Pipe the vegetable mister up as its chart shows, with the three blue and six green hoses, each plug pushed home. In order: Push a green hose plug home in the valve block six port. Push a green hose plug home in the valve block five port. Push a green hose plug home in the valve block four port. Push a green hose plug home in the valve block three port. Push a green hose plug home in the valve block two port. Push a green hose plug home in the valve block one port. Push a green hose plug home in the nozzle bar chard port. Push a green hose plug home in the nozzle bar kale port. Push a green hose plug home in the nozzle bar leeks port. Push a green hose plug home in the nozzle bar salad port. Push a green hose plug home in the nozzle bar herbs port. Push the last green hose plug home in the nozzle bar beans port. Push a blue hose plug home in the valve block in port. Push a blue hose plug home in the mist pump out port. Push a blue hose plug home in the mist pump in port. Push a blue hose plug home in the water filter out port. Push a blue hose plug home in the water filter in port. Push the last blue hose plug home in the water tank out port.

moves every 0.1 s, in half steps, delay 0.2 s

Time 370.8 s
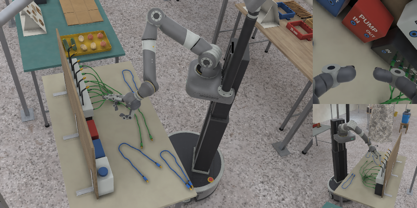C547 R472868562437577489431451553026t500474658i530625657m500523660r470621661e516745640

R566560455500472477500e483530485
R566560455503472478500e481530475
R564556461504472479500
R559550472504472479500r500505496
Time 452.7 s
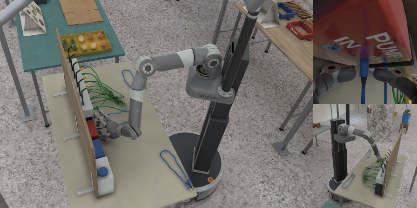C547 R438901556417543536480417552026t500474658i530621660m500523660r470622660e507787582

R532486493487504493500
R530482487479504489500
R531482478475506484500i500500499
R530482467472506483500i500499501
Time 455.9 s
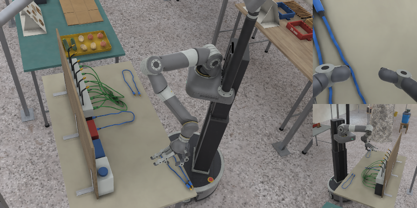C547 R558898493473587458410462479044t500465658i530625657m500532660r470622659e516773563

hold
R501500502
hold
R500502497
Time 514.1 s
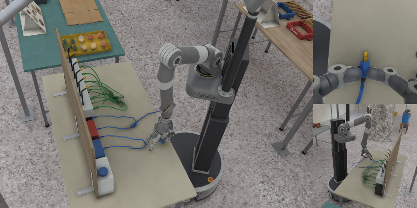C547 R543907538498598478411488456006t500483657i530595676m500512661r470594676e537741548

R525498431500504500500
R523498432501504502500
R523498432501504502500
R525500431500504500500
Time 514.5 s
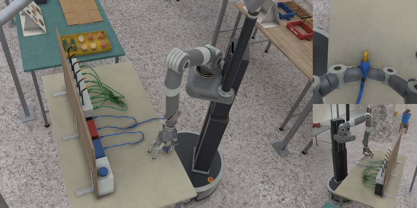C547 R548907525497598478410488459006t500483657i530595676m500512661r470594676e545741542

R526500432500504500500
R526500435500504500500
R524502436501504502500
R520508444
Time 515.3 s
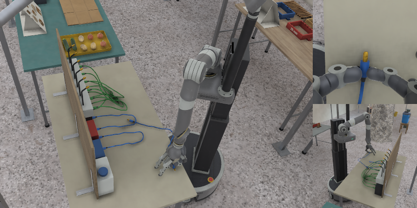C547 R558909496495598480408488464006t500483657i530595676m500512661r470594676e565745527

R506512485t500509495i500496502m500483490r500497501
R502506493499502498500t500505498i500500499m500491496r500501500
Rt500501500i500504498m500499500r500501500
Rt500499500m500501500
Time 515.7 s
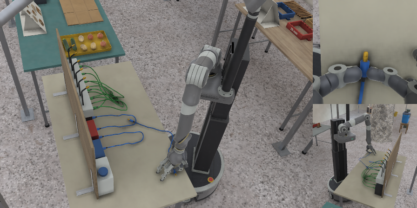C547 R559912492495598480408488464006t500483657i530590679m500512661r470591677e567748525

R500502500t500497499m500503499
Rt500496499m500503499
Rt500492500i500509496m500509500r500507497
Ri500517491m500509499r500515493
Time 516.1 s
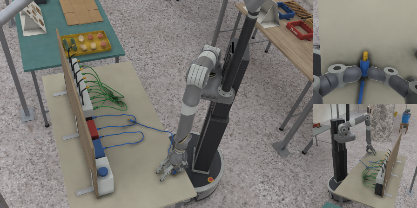C547 R559913491495598479407487465009t500482658i530593677m500514661r470593677e567748525

Ri500517491r500527483
Ri500516490r500524483
Ri500515489r500515488
Ri500512491r500507495
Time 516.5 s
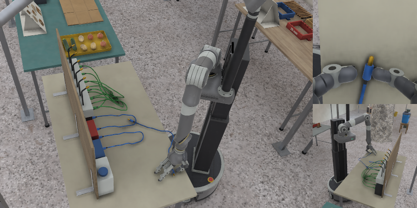C547 R559913491495598479407488465024t500475657i530608670m500523660r470608669e566748525

hold
Ri500504497r500501499
hold
hold
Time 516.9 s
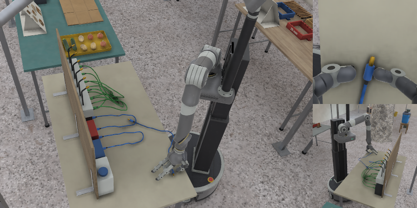C547 R559913491495598479407488465027t500474658i530623659m500524660r470624657e566748525

Ri500501499
hold
hold
R501492504
R499482511
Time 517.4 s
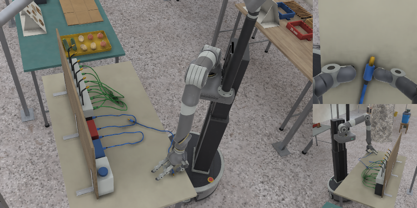C547 R559913491495598479407488465027t500474658i530623658m500524660r470624657e566748525

R497466520
R496448531
R496444531
R495458524
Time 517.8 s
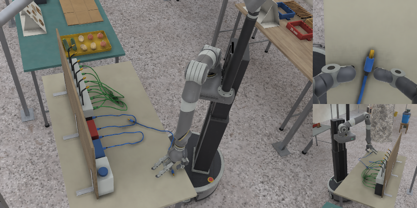C547 R559907495495598479407488465027t500474658i530623658m500524660r470624657e566744527

R498478514
R499492506
R498498501
hold
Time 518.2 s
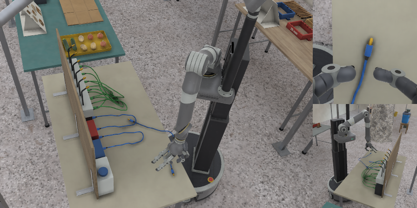C547 R558899499495598479407488465027t500474658i530623658m500524660r470624657e565735533

hold
R496496508500506500500
R489492519500512500500
R481484535498522501500
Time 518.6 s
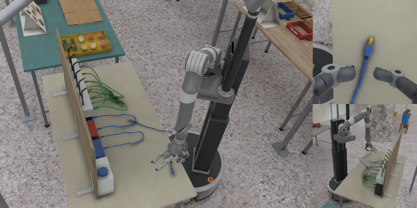C547 R558899499495598479407488465027t500474658i530623658m500524660r470624657e565735533

R472478546497530500500
R470476553497534500500
R470476553497536500500e493474523
R471478555498536501500
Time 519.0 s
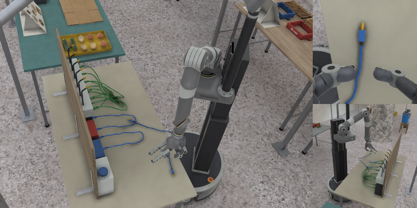C547 R553895507491597479402488483027t500474658i530623658m500524660r470624657e563731536

R469480554498536501500
R467486556498536501500
R469492554498536501500
R469496554498536501500
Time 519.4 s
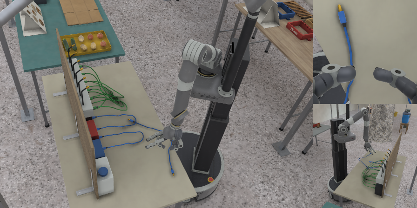C547 R546891519485597481401487511027t500474658i530623658m500524660r470624657e561726542

R469498554498534501500
R469500554498534501500
R470502556497536502500
R470500553497536502500
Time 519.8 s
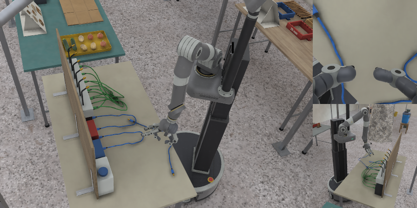C547 R539890532480597484408487538027t500474658i530623658m500524660r470624657e555724546

R470500553498536501500
R469500554500536503500
R470500556500536503500
R469500554500536503500
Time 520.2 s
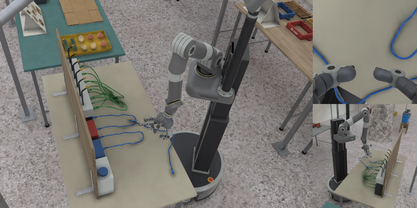C547 R532890544475596488423487562027t500474658i530623658m500524660r470624657e548724552

R469500554500536503500
R469502554500536503500
R469502554500536503500
R469506554500536503500
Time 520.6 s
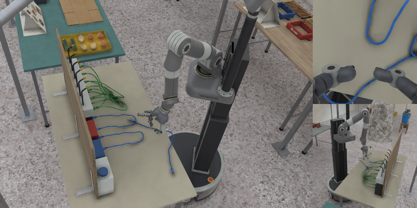C547 R525890556471596495443487581027t500474658i530623658m500524660r470624657e543725556

R469508554500536503500e478510517
R469508554500536503500e479512516
R470508553500536503500e478512517
R472510552500534503500e478514517
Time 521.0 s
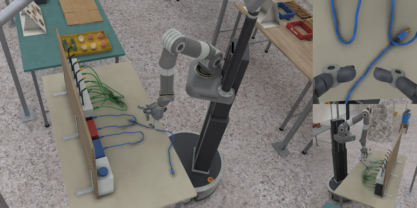C547 R518891568469595503468486594027t500474658i530623658m500524660r470624657e537727561

R472510549500532503500
R478506537501524502500
R487504523501516502500
R496502511
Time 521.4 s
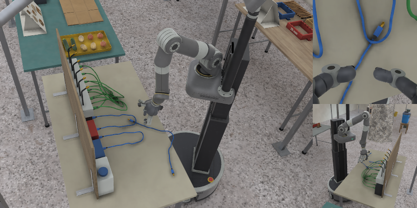C547 R512893579469594511493487599027t500474658i530623658m500524660r470624657e532729566

hold
hold
hold
R502494499499504498500
R502488496498510497500
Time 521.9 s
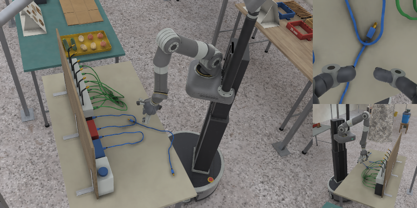C547 R510894581469594512498486599027t500474658i530623658m500524660r470624657e531730566

R502484496496516495500
R502484493494522492500
R504492489493526490500
R503504488493528490500
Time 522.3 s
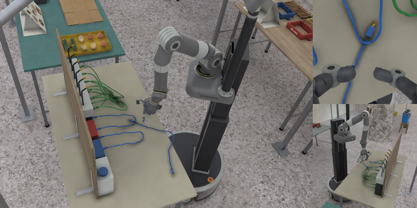C547 R511892581472595513505488599027t500474658i530623658m500524660r470624657e533727567

R504526489493528490500
R504542492493524490500
R502542496494516495500
R500532497496510498500
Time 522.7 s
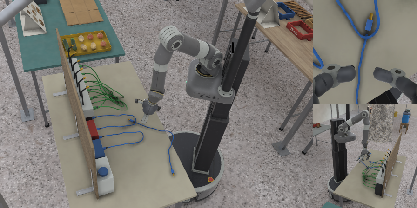C547 R512893578481597513525492596027t500474658i530623658m500524660r470624657e533727567

R502516499
hold
R500500500
hold
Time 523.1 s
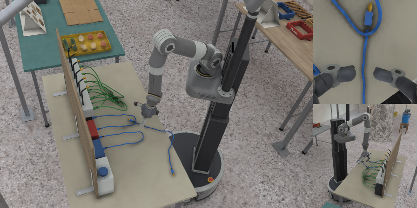C547 R512900578485598511533494594027t500474658i530623658m500524660r470624657e527733569

R500502500
R498516501
R496530505
R493544508499502498500
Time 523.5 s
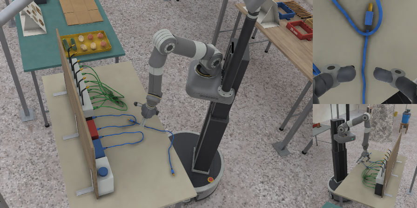C547 R512900577485598511533494594027t500474658i530623658m500524660r470624657e527734569

R492552506
R495546504
R498532501
R501520502
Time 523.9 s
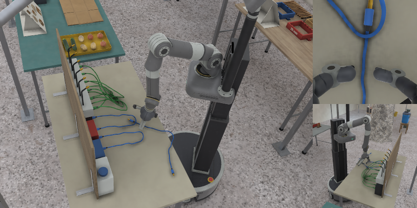C547 R511910579486598511534494594027t500474658i530623658m500524660r470624657e521743571

R501514502
hold
hold
Rt500503501m500495500
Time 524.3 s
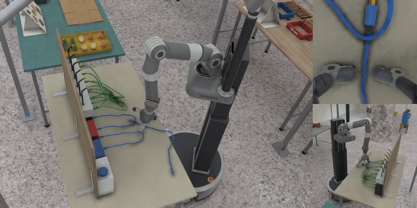C547 R511915579486598510534495594026t500474657i530623658m500524660r470624657e518748573

hold
hold
Rt500503501m500495500
hold
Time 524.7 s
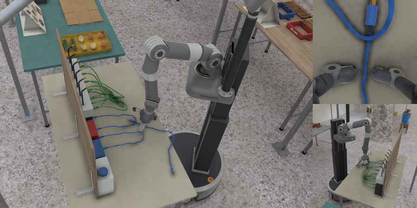C547 R511915579486598510534495594021t500476656i530623658m500521660r470624657e517748573

Rt500498501m500495500
Rm500495500
hold
R501504502m500496501
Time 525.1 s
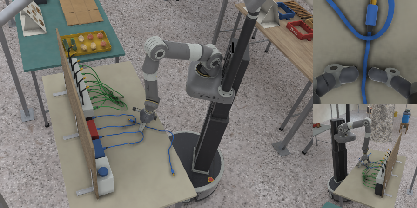C547 R511915579486598510534495594014t500477656i530623658m500515660r470624657e517748573

Rm500496501
Rt500498502m500496501
Rm500496501
Rm500496501
Rm500495500
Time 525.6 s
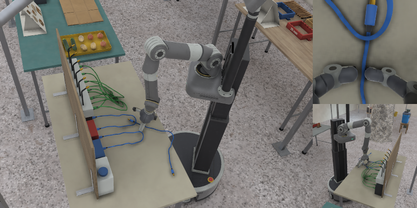C547 R511915579486598510534495594009t500477656i530623658m500509660r470624657e517748573

Rt500501501m500499500
Rt500509498i500499500m500490494r500497503
Rt500516494i500496503m500480486r500495504
Rt500520490i500493506m500474479r500492506
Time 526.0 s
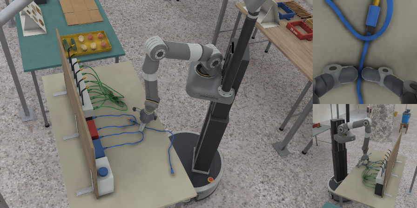C547 R511915579486598510534495594004t500477656i530623658m500505659r470624657e517748573

Rt500519491i500493505r500492506
Rt500519490i500495504m500473479r500492506
R501504502t500519490i500495503r500492506
Ri500494504r500492505
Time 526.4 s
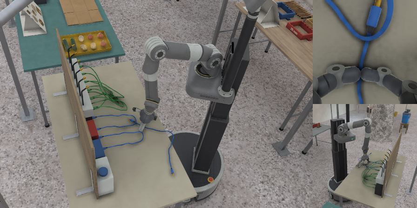C547 R511915579486598510534495594000t500481656i530614666m500503658r470619661e518748573

R501506502t500519489m500472478r500492505
Rt500520489i500494504r500492505
R501498502r500492505
R500482500i500497501r500492505
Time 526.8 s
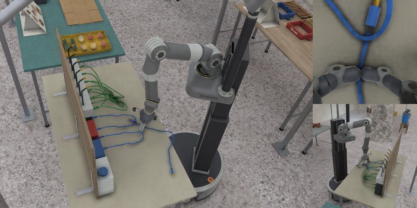C547 R511915579486598511534494594000t500482657i530607670m500503659r470615664e518748572

R500470500t500520488i500499500m500471477r500493505
R501470502i500499500m500471476r500494504
R500480500t500518489i500495502m500474480r500494504
R500490500t500514492i500492504m500479485r500492504
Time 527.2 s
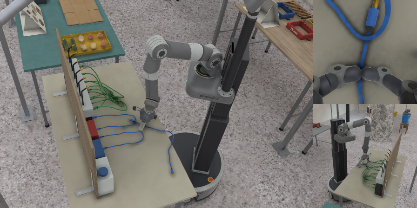C547 R511911579486598511534494594000t500483658i530603673m500503660r470608668e520744572

Rt500511494i500492504m500484489r500491504
R500500500t500510494i500494503m500485489r500493504
Ri500497501
Ri500499500m500484489r500497502
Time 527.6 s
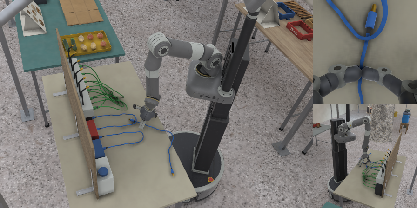C547 R511908579486598511534495594000t500483659i530596676m500504661r470599673e521741572

R502500499
R509502496i500501499
R518504491
R533508484
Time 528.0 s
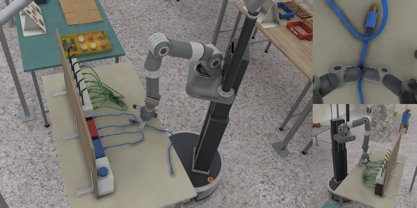C547 R511908579486598511534495594000t500482659i530593677m500504661r470595676e521741572

R544510479i500501500
R549512478
R549510475
R547500469500494500500e516504468
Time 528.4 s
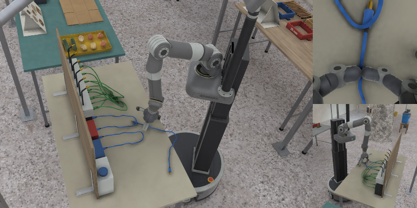C547 R518910576486598511534495594000t500482659i530594676m500504661r470595676e521743570

R542486463500488500500t500512493m500482487e528490461
R534472452498480501500t500514492m500480485e541472458
R523464445498472501500t500512493i500499500m500483488r500498501e553462454
R513466437500468500500t500511494m500484489r500499501e559462452
